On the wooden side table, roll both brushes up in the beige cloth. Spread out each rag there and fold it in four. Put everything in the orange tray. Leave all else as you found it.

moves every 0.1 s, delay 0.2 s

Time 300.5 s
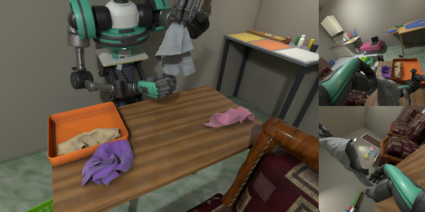C535 R509593432586480548549500413026t515526624i521567625m504568625r488568622l472570609e394623485 L512533417468594494546521586000t515458623i521444626m504443624r487449622l472447609e542555496

hold
hold
hold
hold
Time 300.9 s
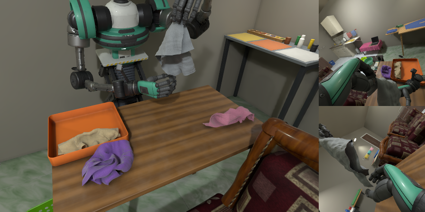C535 R509593432586480548549500413026t515526624i521567625m504568625r488568622l472570609e394622485 L512533417468594494546521586000t515458623i521444626m504443624r487449622l472447609e542555496

hold
hold
hold
R500499500t500503500i500497500m500496500r500497500l500496500
Rt500505499i500498500m500499500r500495500l500494500
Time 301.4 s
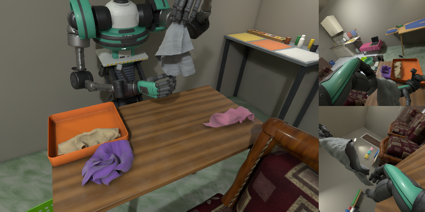C535 R508593432586480548549500413026t515526624i521567625m504568625r488568622l472570609e394622485 L512533417468594494546521586000t515458623i521444626m504443624r487449622l472447609e542555496

R500498499t500502500m500499500r500498500l501498500
Rt500504500i500495500m500496500r500495500l501495500
R500498499r500495500l500495500
Rt500504500i500495500m500495500r500495500
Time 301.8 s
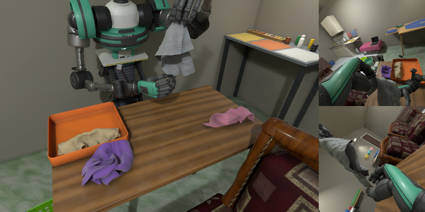C535 R509593432586480548549500413021t515530624i521565625m504566625r488564622l472566609e394622484 L512533417468594494546521586000t515458623i521444626m504443624r487449622l472447609e542555496

Rt500504500i500495500m500495500r500495500l500495500
R500499500t500504500i500495500m500495500r500495500l500495500
Rt500504500i500495500m500495500r500495500l500495500
Rt500504500i500494500m500495500r500494500l500495500
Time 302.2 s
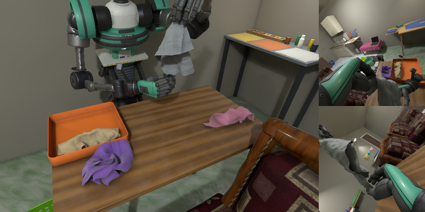C535 R509592432586480548549500413010t515534624i521559626m504559625r488558622l472559609e394622484 L512533417468594494546521586000t515458623i521444626m504443624r487449622l472447609e542555496

Rt500504500i500494500m500495500r500494500l500495500
Rt500504500i500494499m500495500r500494500l501495500
Rt500505500i500493498m500495500l501495500
Rt500507500m500494500
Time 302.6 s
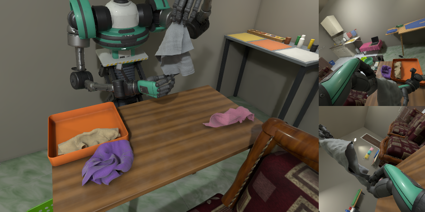C535 R509592431586480548549500413001t515538625i521553626m504553625r488550622l472553609e394622484 L512533417468594494546521586000t515458623i521444626m504443624r487449622l472447609e542555496

Rt500505499i500497499m500498499
Rt500511497i499493498m500497498r500499500
Rt501516494i499490496m500495497
Rt501519494i499489496
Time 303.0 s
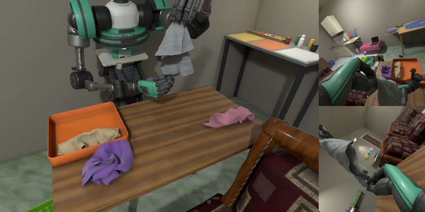C535 R509592431586480548549500413000t515538626i521552626m504551626r488548622l473549609e394622484 L512533417468594494546521586000t515458623i521444626m504443624r487449622l472447609e542555496

hold
Rt502518494
hold
hold
